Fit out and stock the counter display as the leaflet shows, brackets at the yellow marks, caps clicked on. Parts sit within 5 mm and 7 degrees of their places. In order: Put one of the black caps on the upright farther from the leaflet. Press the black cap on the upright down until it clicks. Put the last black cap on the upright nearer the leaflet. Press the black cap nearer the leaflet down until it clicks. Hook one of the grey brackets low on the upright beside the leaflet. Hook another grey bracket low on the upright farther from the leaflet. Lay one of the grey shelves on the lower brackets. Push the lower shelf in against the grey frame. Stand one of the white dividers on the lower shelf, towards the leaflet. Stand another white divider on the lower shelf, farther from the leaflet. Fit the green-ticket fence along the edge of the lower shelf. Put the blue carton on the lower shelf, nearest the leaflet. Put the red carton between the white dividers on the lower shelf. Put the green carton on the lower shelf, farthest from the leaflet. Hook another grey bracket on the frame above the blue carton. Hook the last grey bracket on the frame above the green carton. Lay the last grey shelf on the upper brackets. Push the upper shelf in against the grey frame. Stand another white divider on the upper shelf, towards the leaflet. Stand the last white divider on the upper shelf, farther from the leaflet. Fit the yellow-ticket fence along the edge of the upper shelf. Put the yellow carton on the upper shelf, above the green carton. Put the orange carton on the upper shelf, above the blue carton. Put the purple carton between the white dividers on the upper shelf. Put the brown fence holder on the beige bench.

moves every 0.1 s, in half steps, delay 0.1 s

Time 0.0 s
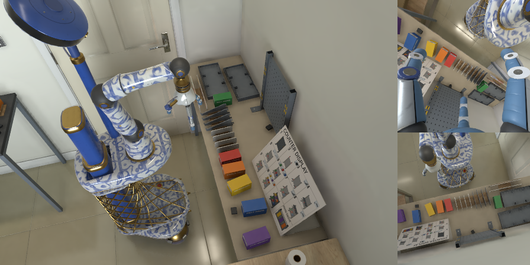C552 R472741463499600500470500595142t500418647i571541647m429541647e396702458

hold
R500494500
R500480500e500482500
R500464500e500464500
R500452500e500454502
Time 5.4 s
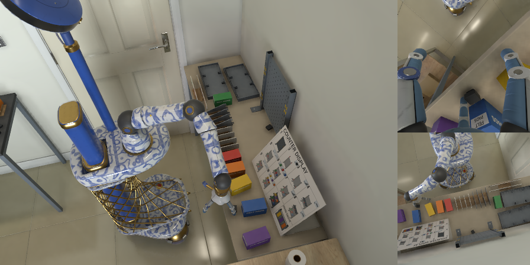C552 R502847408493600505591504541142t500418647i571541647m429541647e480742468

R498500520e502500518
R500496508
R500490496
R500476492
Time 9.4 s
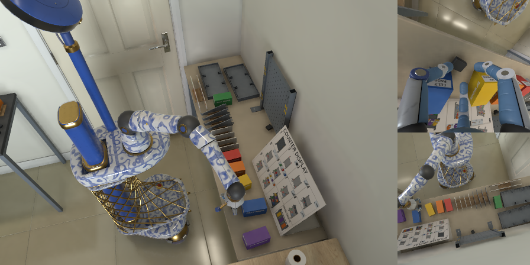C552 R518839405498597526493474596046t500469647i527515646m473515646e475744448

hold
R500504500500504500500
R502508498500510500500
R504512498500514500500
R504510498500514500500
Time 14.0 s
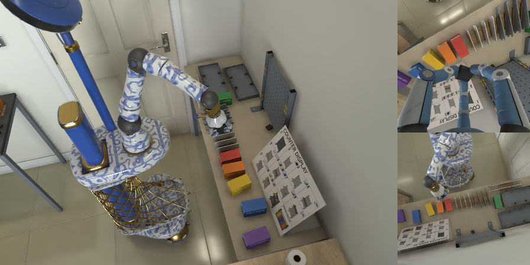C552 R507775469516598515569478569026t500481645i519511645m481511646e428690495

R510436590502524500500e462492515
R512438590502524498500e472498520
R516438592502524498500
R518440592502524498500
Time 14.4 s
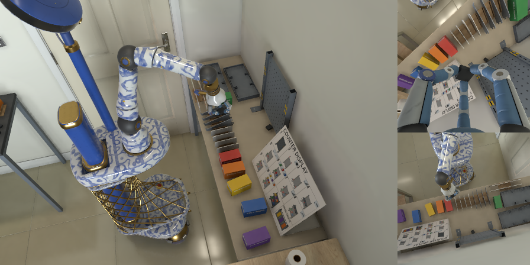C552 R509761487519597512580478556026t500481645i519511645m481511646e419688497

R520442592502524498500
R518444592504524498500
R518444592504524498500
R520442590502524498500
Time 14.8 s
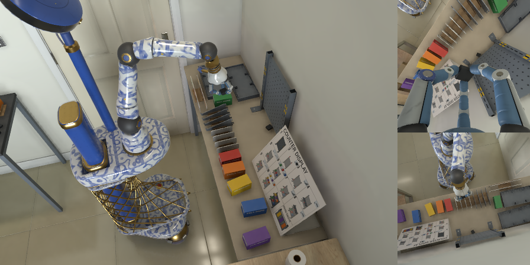C552 R513749506522597509588476541026t500481645i519511645m481511646e418690505

R520446588502522498500i477490488m522490488e523528556
R517450582502520498500
R513460564502516498500
R511472542502512500500
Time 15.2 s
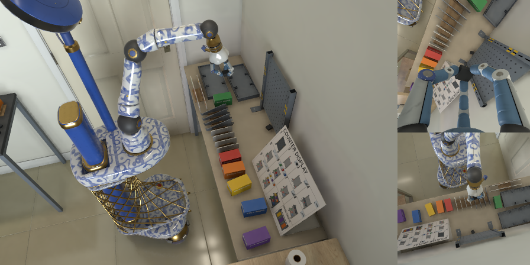C552 R517737524525597506593475526026t500481645i519511645m481511646e422695516

R506484526504508500500
hold
hold
hold
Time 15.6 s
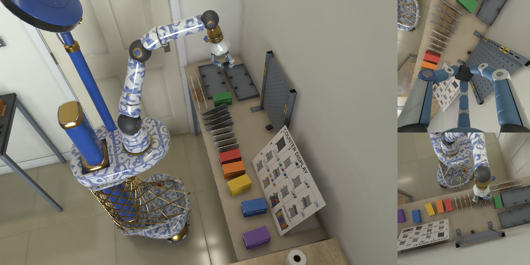C552 R518733531525597505595474519026t500481645i519511645m481511646e425698518

hold
Rt500514494m523491488 B502501500
B507502500
B514505500
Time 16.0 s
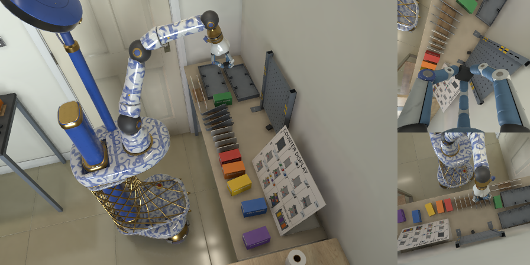C552 R518733531525597506595474520026t500481645i519511645m481512646e426698518

B522508500
B528511499
B534513499
B539514500
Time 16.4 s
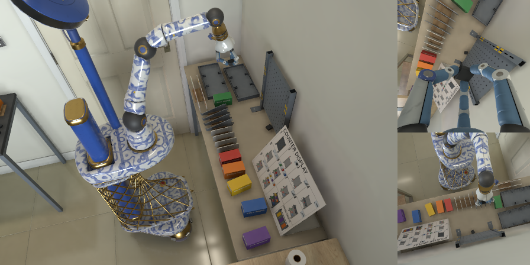C552 R525733536525597506595474519026t500481646i519511646m481512646e432698524

B542515500
B543516499
B544516499
B543515500
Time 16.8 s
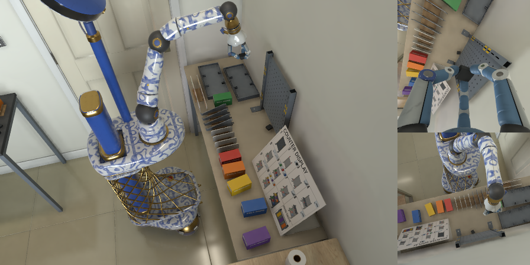C552 R540733546525597506595474519026t500481646i519511646m481512646e447698535

B540514500
B535513499
B530512499
Ri476491487m523491487 B524509500
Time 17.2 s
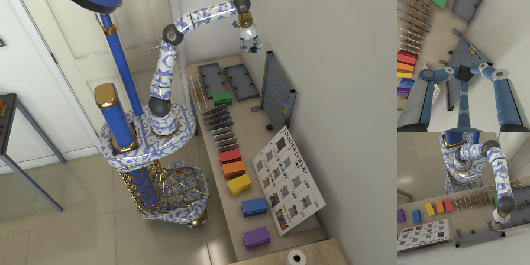C552 R554733557525597506595474519026t500481646i519511646m481512646e461698545

B517506500
B509503500
hold
hold
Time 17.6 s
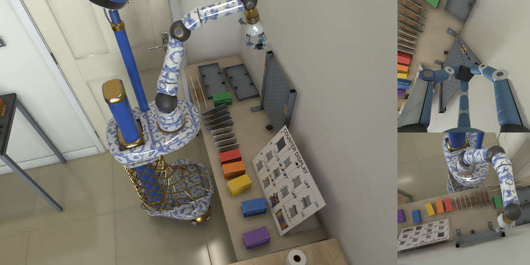C552 R561734562525597505595474519026t500482646i519512646m481512646e468698550

hold
hold
hold
hold
R518500506
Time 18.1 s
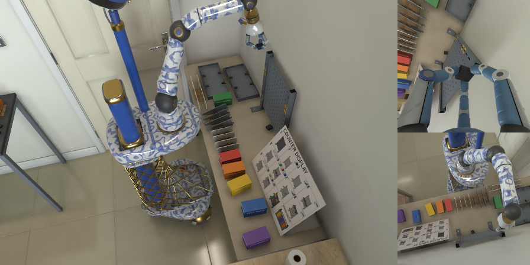C552 R561733562525597506595474519026t500482646i519512646m481512646e468698550

R538500511
R556508517
R560514517500498500500
R548518511
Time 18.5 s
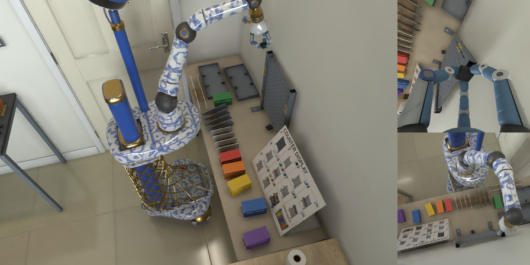C552 R567734564525597505595474519026t500482646i519512646m481512646e476702551

R532518505
R516510504
R504504502
R500500500
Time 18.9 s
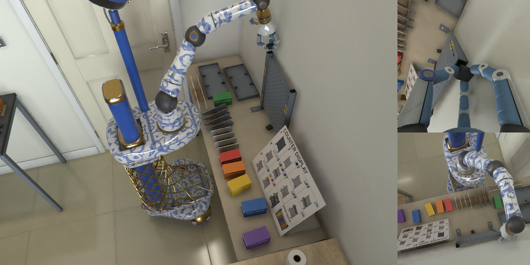C552 R575737566525597505595474520026t500482646i519512646m481512646e485707551

Rt500512494i476490487m524491487
R500502500
R500514498500500502500
R500524496498498506500
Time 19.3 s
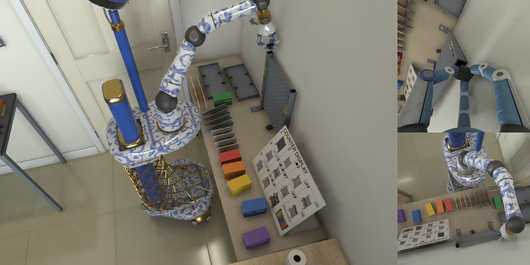C552 R575737566525597505595474520026t500481646i519512646m481512646e484707552

R500528496
R500526498
R498522500500500502500
R498516500
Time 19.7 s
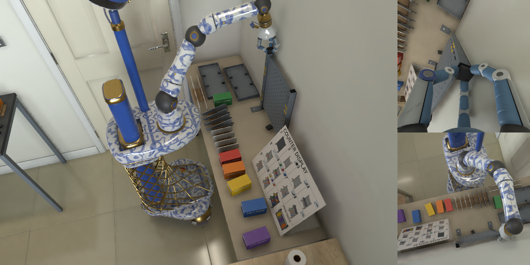C552 R575743565523597505595477521026t500481646i519512646m481512646e484707552

R500514500
R500504500
hold
hold
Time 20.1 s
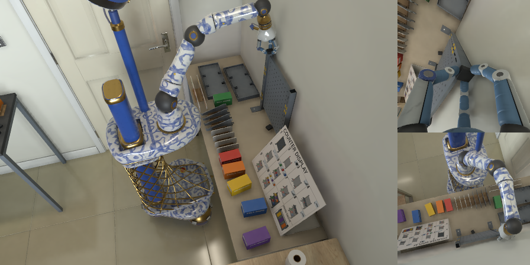C552 R575745565522597505595477521026t500482645i519512646m481513646e484707553

R500504500t500508496i482493491m518493491
Rt500503499i494497498m507498498
Rt500499500i501500500m499500500
Rt500499500i501500500m499500500
Rt500498500i501501500m499501500
Rt500497500i501501500m499501500
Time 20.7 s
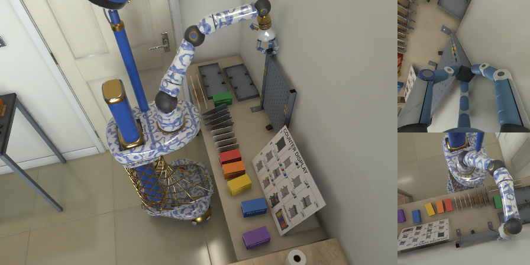C552 R575745565522597505595477521030t500481645i521513646m479513646e484707553

Rt500493500i503502500m497502500
Rt500493500i504502500m495502500
Rt500494501m496501500
Ri502500501m499500501
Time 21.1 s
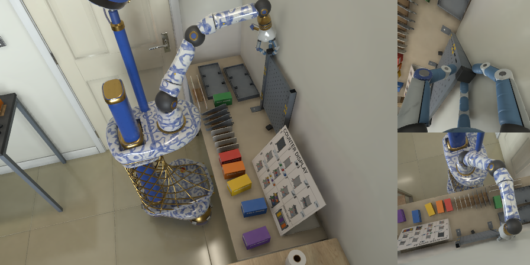C552 R575745565522597505595478521038t500475645i523515646m476515646e484707553

R500498500
R504486500
R506474500500502500500
R508470502
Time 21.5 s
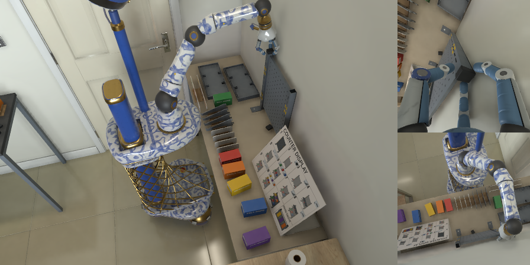C552 R575744565522598505595478521042t500472646i525515647m475515647e484707553

R508474502500502502500m500501500
hold
Ri500503500
Rt500502500i496502500m503501500
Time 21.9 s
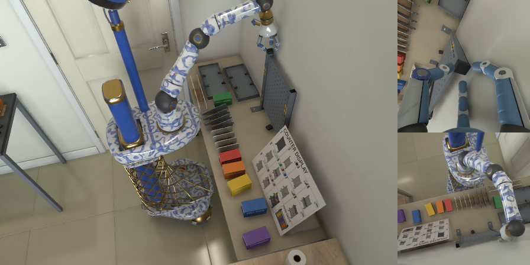C552 R576739565521598504596479520039t500472646i525511647m475511646e489709550

R504498500t500504500i494500500m505500500
Rt500504500
Rt500504500i494500500m505500500
Rt500504500i495499500m505499500
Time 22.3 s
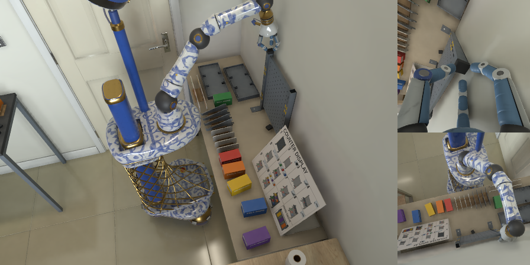C552 R576739565521598504596478520032t500475646i522510647m478510646e489709550

Rt500504500i495499500m505499500
Rt500504500i495499500m505499500
R500502500t500504500i495499500m505499500
Rt500504500i495498500m504498500
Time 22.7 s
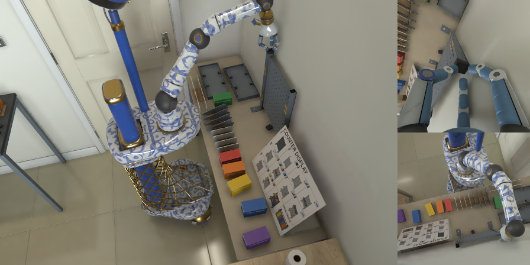C552 R576739565521598505596478520022t500480646i516508647m484509646e489709550

Rt500504500i495498500m504498500
Rt500504500i495497500m504498500
Rt500504500i495497500m504498500
Rt500504500i495497500m504497500
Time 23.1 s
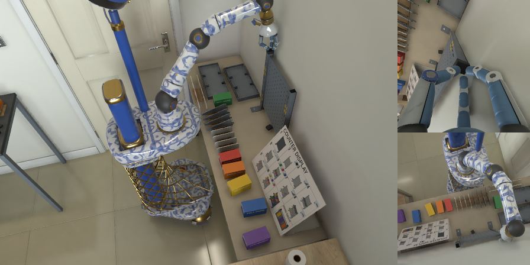C552 R576739565521598505596478520011t500485646i511506647m488507647e489709550

Rt500504500i495497500m504497500
Rt500504500i496497500m505497500
Rt500504500m505498499
R500502500t500505500m504498499
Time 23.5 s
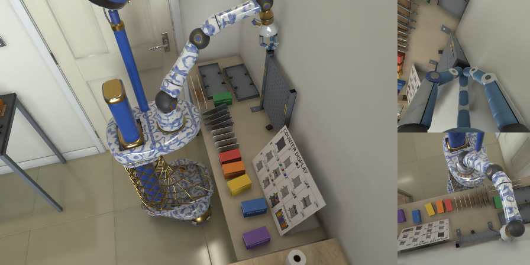C552 R576739565521598505596478520001t500489646i506503648m492504647e489709550

R500508500t500505500
R500516500t500502499i495498497m504498498
R500522500t500504497i492496495m508496496e488502514
R502526500t500513492i480488485m520488486
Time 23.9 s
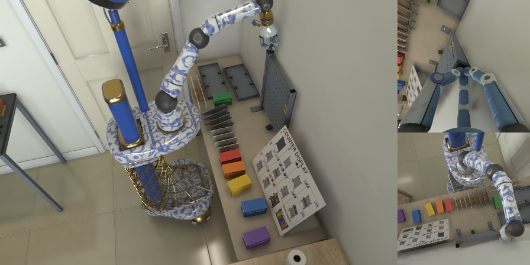C552 R576740565521598505596478520000t500493647i506504648m493504648e488709551

R504530500t500523484i468481471m532481472
R504536500t500528479i463477462m537477462
hold
Ri464478464m536478464
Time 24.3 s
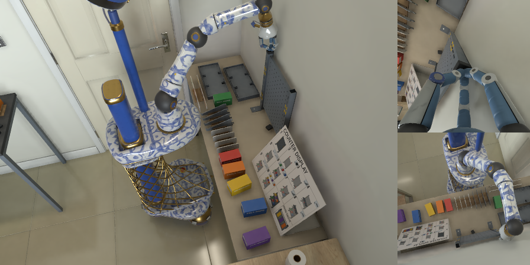C552 R576741565523597505595477520000t500496645i505504646m495505646e487708552

Rt500526481
hold
R504532504m536477464
R504516504
R502498504t500525481i465478465m535477465
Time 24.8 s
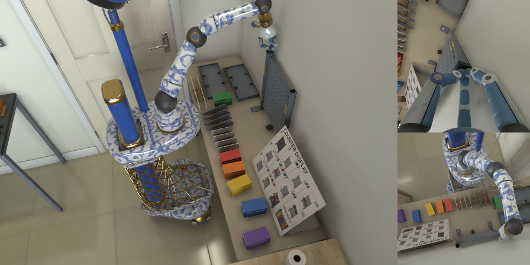C552 R576741565523597505595477520000t500496644i505505646m495505646e486708552

R486482502t500514489i476484478m524484478
R460474501500500500500t500491499i502499495m499500495
R430492501t500474501i521511500m479511500
R412528504t500474502i523514501m477513501e386450516
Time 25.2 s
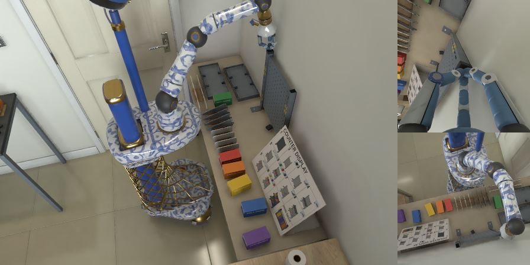C552 R571738566522598505596478520000t500491644i507503644m493503644e479704552

R416562508500498500500t500481502e388458512
R434582509t500493501i509506501m491505501
R462598511498500500500t500499500
R482606512498500500500i501500500
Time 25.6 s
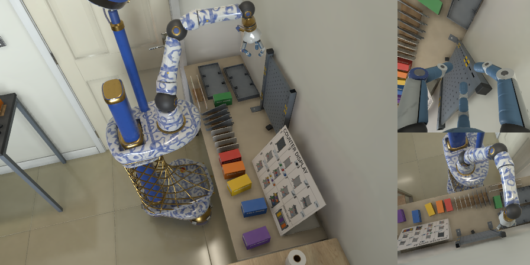C552 R556749567522597506595477521047t500468646i527516646m473515646e462698554

R492610514t500501500e492516526
R496610514e501520530
R496610514500498500500i499499500m501500500e507522530
R498608514t500501500e511524530
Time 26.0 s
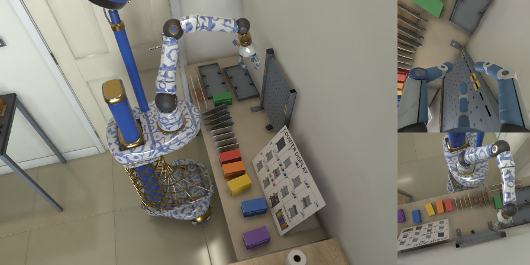C552 R554772570522597505595477521047t500468646i528516646m472515646e460700558

R496608514e515528530
R496610514500500498500e517530530
R496610512e521532530
R496608514502498498500e527536530
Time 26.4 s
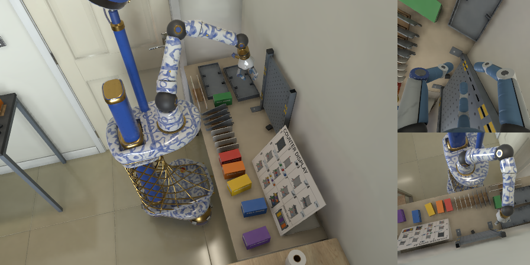C552 R553795573522597505595477522046t500469646i527515646m473515646e463706565

R498608514
R498608514
R496600512
R496588512
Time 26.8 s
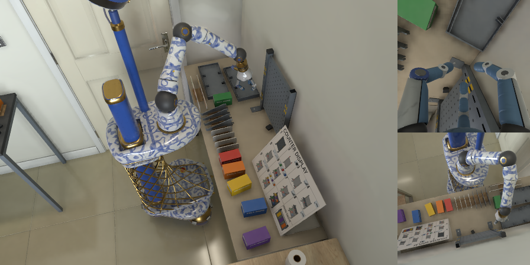C552 R553818576523597505595476522046t500469646i527515646m473515646e469714571

R498566508500498498500
R498542506e512524512
R498520504
hold
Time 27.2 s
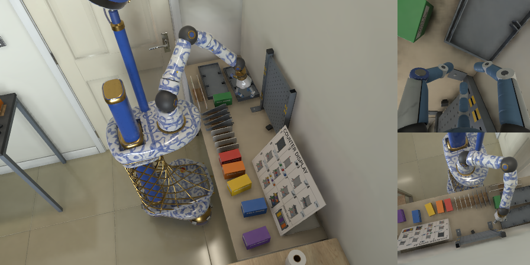C552 R552833578524597505594476523045t500469646i527515646m473515646e474721574

hold
hold
hold
hold
B499494500
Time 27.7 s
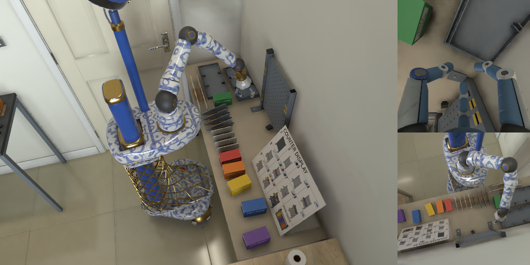C552 R552834578524597506594476523045t500469646i527515646m473515646e474721574

B499485500
B498474500
R502500496 B497464500
B496455500
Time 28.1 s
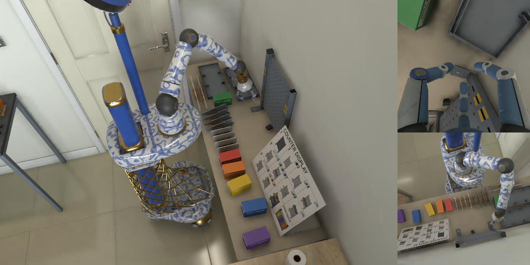C552 R554834571524597505594476523045t500469646i527515646m473515646e475721569

B496449500
B495445500
B495443501
B495442501
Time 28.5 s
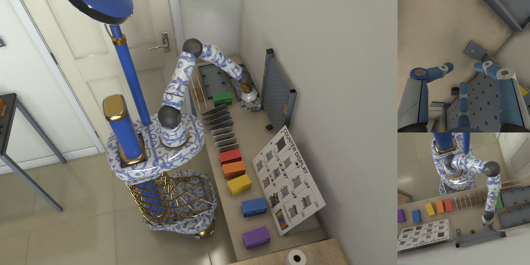C552 R559834550524597506594476523045t500469646i527515646m473515646e480721549

B495445500
B496450500
B496458500
B497466500
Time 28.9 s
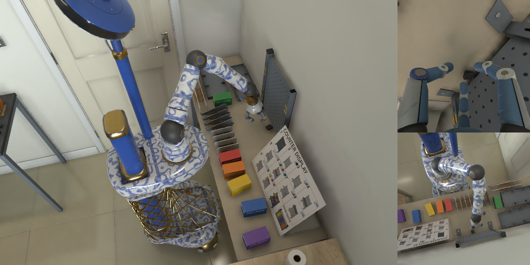C552 R563833528524597506594476523045t500469646i527515646m473515646e484721527

B498476500
B499486500
hold
hold
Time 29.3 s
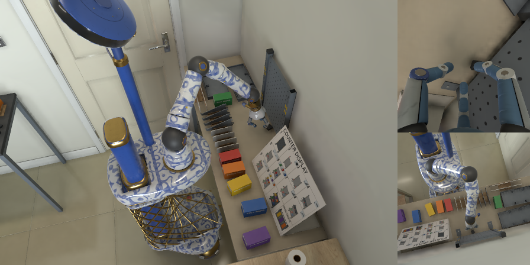C552 R565834519524597506594476523045t500469646i527515646m473515646e487721516

hold
hold
hold
R512514504
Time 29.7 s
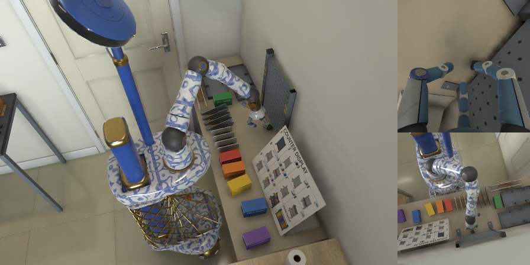C552 R565834520524597506594476523045t500469646i527515646m473515646e487721516

R522530506
R524534506
R520528504
R510516502
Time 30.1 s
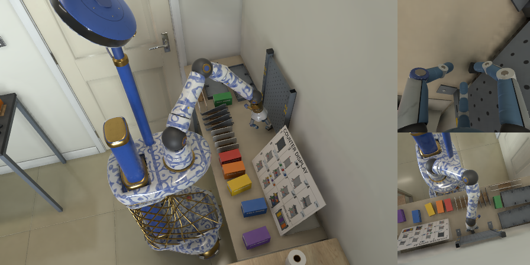C552 R569840521524597505594476523045t500469646i527515646m473515646e492727517

hold
hold
hold
R510508504
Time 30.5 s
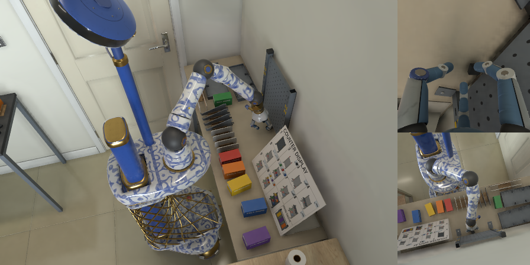C552 R570840521524597506594476523045t500469646i527515646m473515646e492727517

R520516506
R524524508
R520526506
R512524504
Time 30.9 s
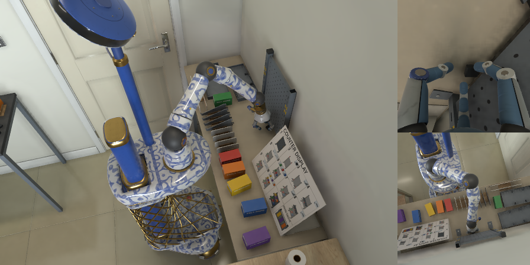C552 R574844522524597505594476523045t500469646i527515646m473515646e495731518

R508520502
hold
hold
hold
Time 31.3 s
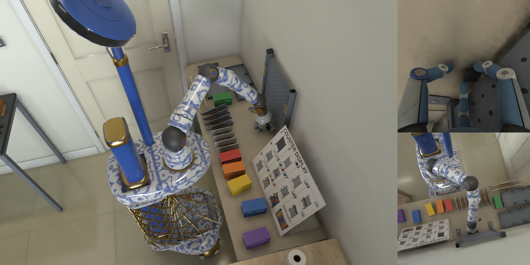C552 R575848522524597506594476523045t500469646i527515646m473515646e497735518

R500500500t500502500i498499500m502499500
Rt500504500i496498500m504498500
Ri496498500m504498500
Rt500504500i496498500m504498500
Rt500504500i496498500m504498500
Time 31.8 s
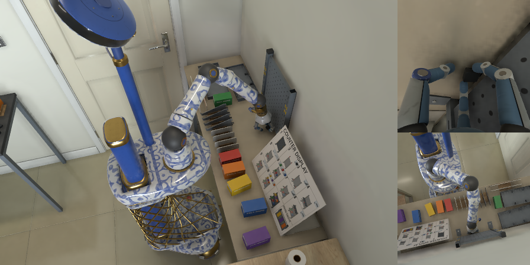C552 R575848522524597506594476523038t500473646i523513646m477514646e497735518

Rt500504500m503498500
Rt500502499i496498498m503498498
Rt500504498i492495496m508496496
Rt500507497i487493494m513493494
